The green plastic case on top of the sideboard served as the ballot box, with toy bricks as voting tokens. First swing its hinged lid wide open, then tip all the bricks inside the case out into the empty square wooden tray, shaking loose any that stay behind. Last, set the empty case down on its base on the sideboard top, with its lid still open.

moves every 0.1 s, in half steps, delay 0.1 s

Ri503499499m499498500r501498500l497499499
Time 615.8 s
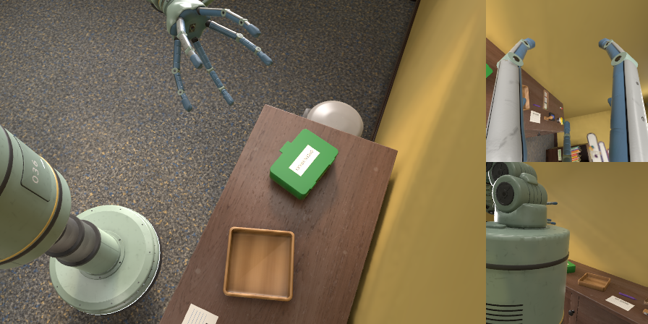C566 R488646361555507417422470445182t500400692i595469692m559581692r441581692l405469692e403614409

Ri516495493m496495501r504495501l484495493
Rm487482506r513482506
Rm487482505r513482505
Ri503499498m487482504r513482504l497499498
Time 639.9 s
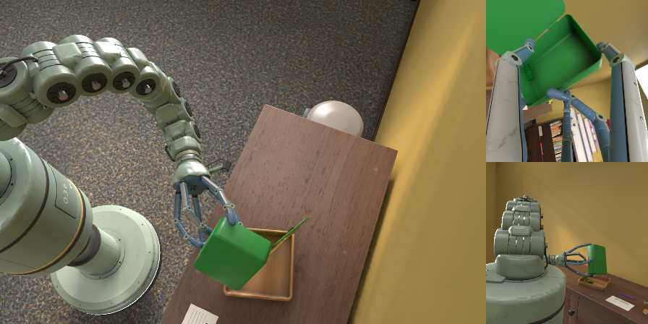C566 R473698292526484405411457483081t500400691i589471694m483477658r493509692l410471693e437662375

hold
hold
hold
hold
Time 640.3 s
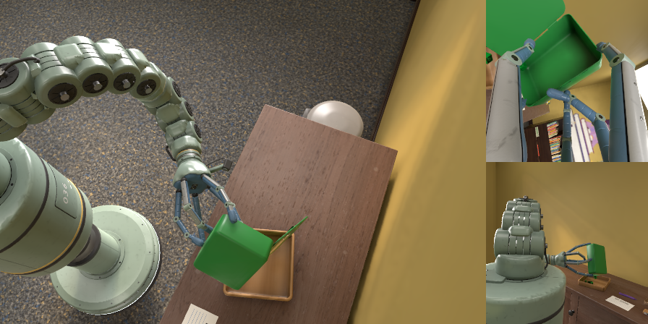C566 R474697293526483405412456484081t500400691i589471694m483477658r493509692l410471693e437663375

hold
hold
hold
hold
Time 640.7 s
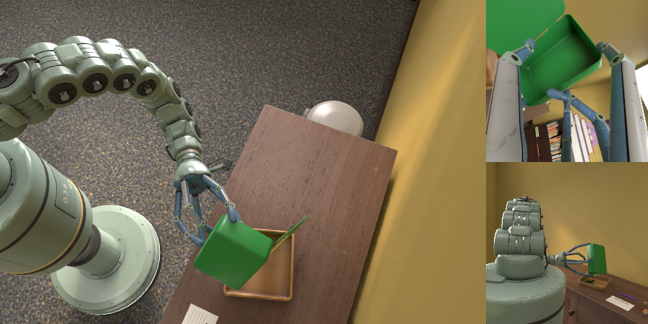C566 R474697293526483405412456484081t500400691i589471694m483477658r493509692l410471693e437663375

hold
hold
hold
hold
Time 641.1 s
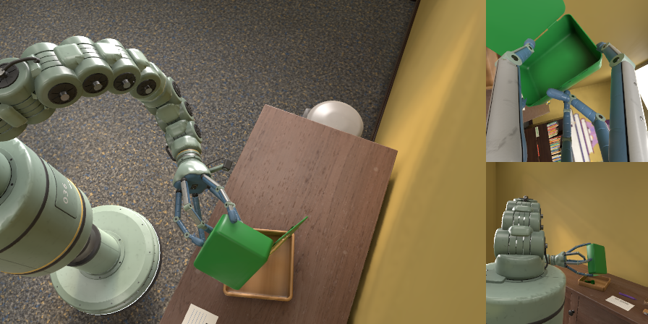C566 R474697293526483405412456484081t500400691i589471694m483477658r493509692l410471693e437663375

hold
hold
R496508491510500494500
R493516480522500490500
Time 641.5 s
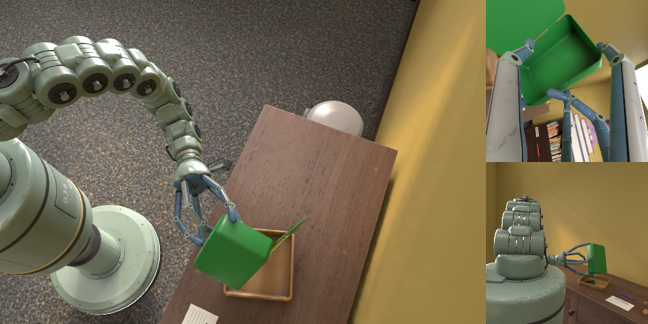C566 R473698292526485404411458483081t500400691i589471694m483477658r493509692l410471693e437662375

R494516474532504488500
R495514469538510490500
R499510465546516492500
R506500466550520494500
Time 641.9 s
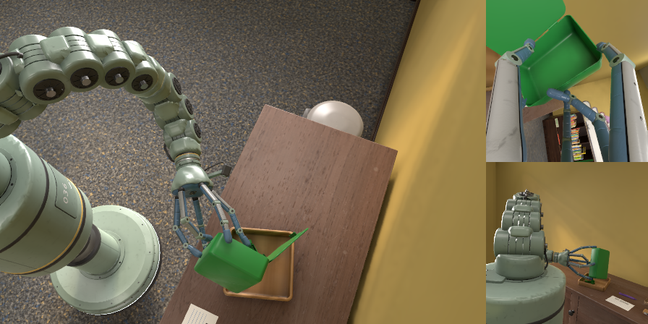C566 R472703286519510402407469478081t500400691i589471694m483477658r493509692l410471693e440647368

R507488467551524495500
R507478472553524496500
R514464487551524495500
R523462509551524492500
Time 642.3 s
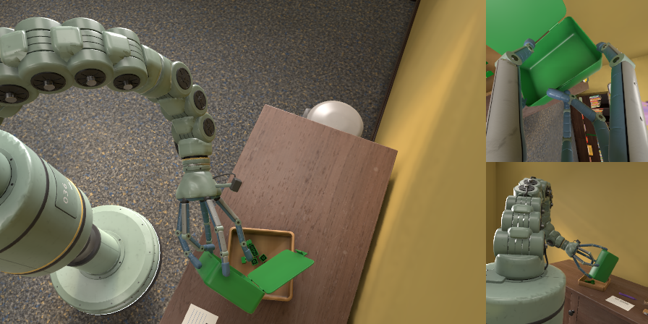C566 R473701281504545411403479485081t500400691i589471694m483477658r493509692l410471693e443621350

R532464532547524486500
R538470547545526482500e502436469
R545478565539526476500
R554486582536526470500
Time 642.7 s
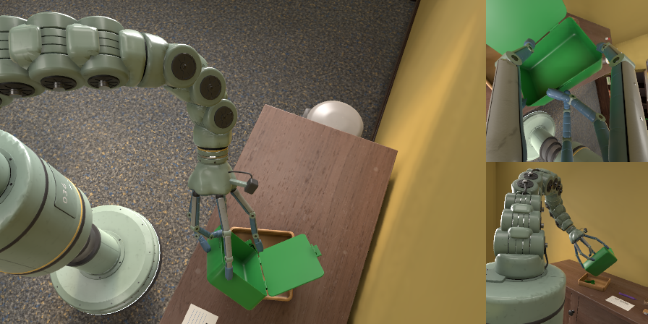C566 R480696292495572431400493500081t500400691i589471694m483477658r493509692l410471693e443607343

R555498596530524464500
R557506602525524461500
R556518606520522461500
R556524606518520460500
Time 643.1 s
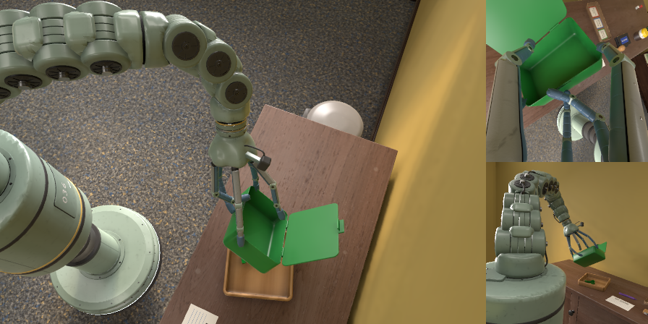C566 R493698314505584446403518519081t500400691i589471694m483477658r493510692l410471693e443608350

R555530605516520461500
R556534604515520462500
R555544601513518461500e497542558
R553552600512516459500
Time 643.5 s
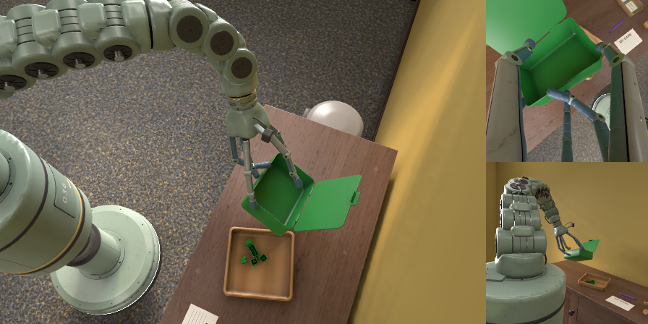C566 R506705336520586454415539536081t500400691i589471694m483477658r493510692l410471693e443616363

R551562596511512458500r501499500
R548570590511510458500r501498499
R541576577511508458500r502497499
R532580565509504461500
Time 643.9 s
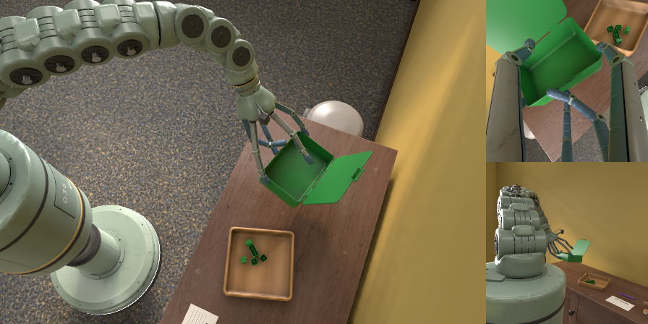C566 R517719355541581458433558547081t500400691i589471693m483477658r493509692l410471693e440632376

R523570548506502473500r503496498
R519558532
R511546520501498494500
R506538513
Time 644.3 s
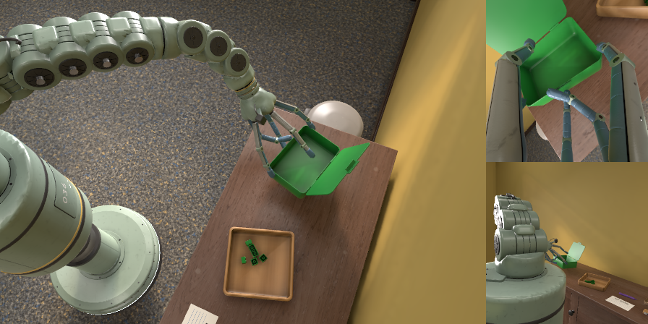C566 R522731363549577459441564549080t500400691i589471693m483477658r494509691l410471693e439646383

R503530506
R502526504
R502518504
R503514502
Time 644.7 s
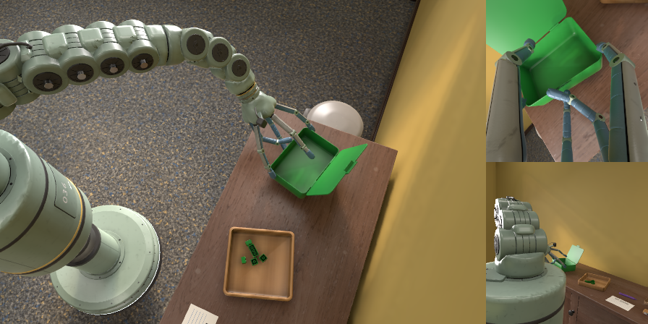C566 R522737365550577460441564549080t500400691i589471693m483477658r494509691l410471693e439651383

R502516501
R500516500
hold
hold
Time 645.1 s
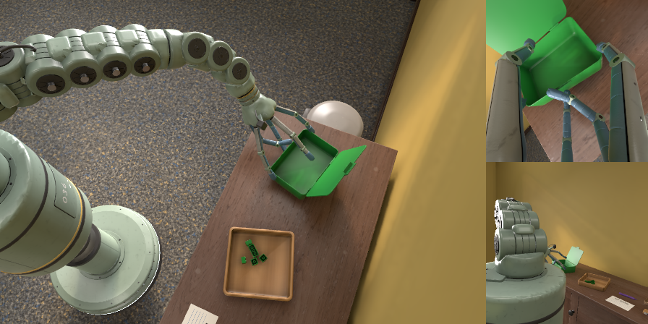C566 R523740365550577460441564549080t500400691i589471693m483477658r494508691l410471693e439654383

R499500502
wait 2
Ri514495495r499502501l486495495
Ri521493491r498503502l479493491
Ri521493491r497504503
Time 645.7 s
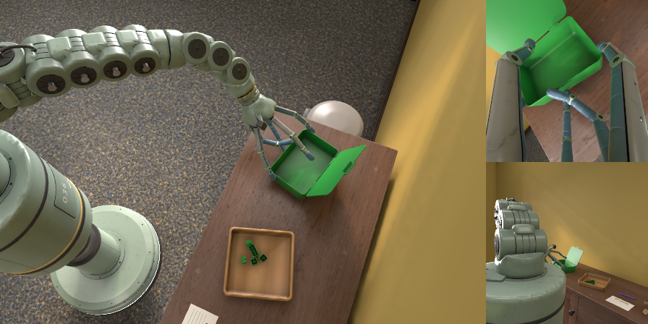C566 R523740365550577460441564549081t500400691i600468690m483477658r493509692l399467689e439654384

R500500500499500502500i516495492r499501500l484495492
Ri505498498r501499499l495498498
R501502498500500500500i501500500l500500501
Ri497501501l503501502
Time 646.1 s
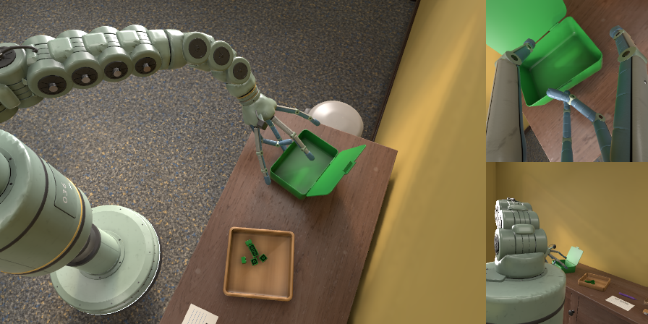C566 R523740365550577460441564549081t500400692i613463684m483477658r493510692l386463683e439654383

R500500500
Rl501500500
hold
hold
R487488511
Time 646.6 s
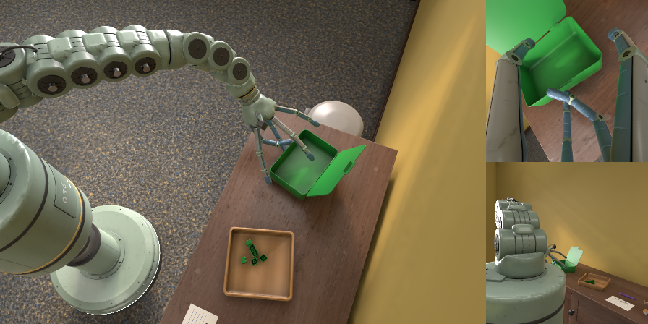C566 R523740365550577460441564549081t500400691i611464684m483477658r493510692l389464684e439654383

R473476523
R460460533
R458446533
R459428534e464436523
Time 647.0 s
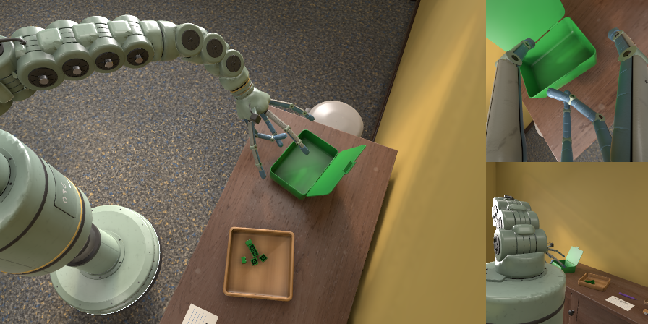C566 R517734370550577460441564549081t500400691i611464684m483477658r493510692l389464684e433645387

R464416530
R472420521
R482428511
R491440504
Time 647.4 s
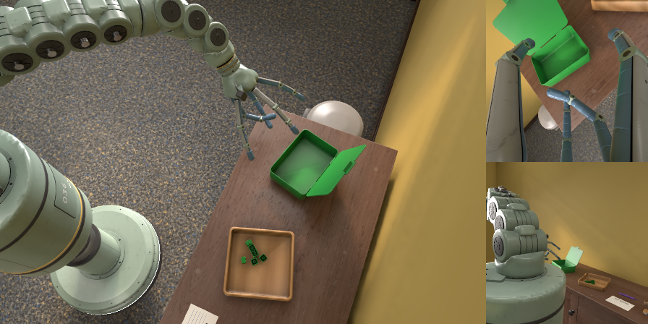C566 R510718375551577461441564549081t500400691i611464684m483477658r493510692l389464684e427631389

R499452502
R500474500
R501492498
hold
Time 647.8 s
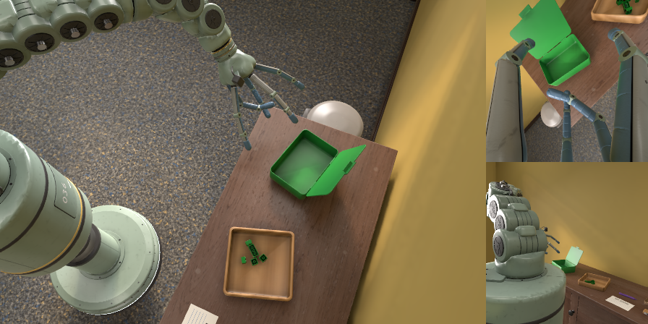C566 R509710376550577460441564549081t500400691i611464684m483477658r493510692l389464684e427626388

hold
hold
hold
Rt500518500i470510507m519527523r481526504l531510507
Rt500512500i475508507m561584535r462552502l526508507
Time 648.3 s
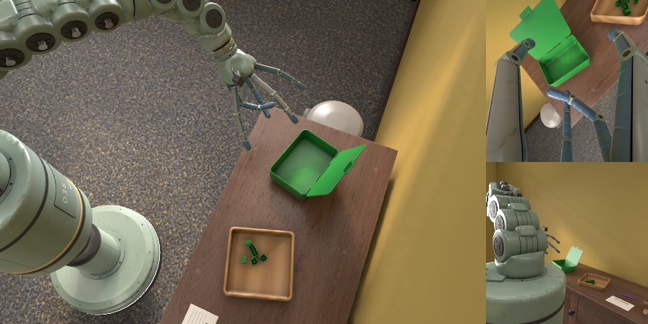C566 R509710376550577460441564549081t500401692i610464684m484478659r492510692l390464685e427626389

Rt500504499i483505505m559582529r463551501l517505504
Rt500490500i504499502m544561510r472539496l495499501
Rt500489500i509497500m521529497r483523496l491497500
Ri507498500m513518497r489515497
